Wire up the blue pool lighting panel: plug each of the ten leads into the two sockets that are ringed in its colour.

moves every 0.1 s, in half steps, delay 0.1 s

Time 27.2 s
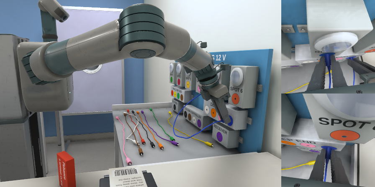C510 R587562438547587517520509402014e503485365 L581538466553584489519476405014e495484541

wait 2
R525498507502502492500 L527498508497498493500
R517498506 L517498506
R507498504501502494500 L507498504
R500498502501500496512 L500498502497500495512
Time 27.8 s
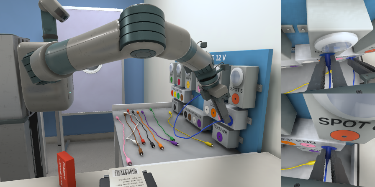C510 R587562438547587517520509402014e502485364 L581538466553584489520475405014e495484542

R500498502 L499498504
hold
hold
R494498501 L494496501
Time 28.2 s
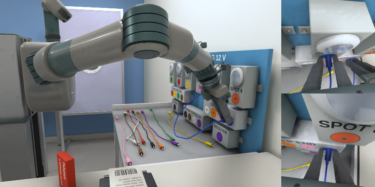C510 R588562439548586517520509402026e502485363 L582538467554583488519474405026e495483544

R488490497e497492497 L488490499500500500500
R482480496 L481480504
R466466495500504500500 L464470513500498500500
R450456495500508500500 L453466527500494500503
